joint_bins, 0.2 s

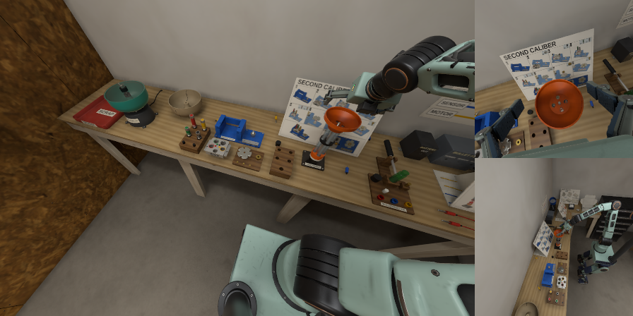R joints 94 30 104 123 -65 36 -129, 545 -65 328, 65 -6 -76, -7 -100 1, 138. Torso joints 353. Base. Camera -13 157 678, 54 18 -82, 32 -95 0

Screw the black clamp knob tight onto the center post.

90 117 114 103 153 161 112 183 128 128 128 128
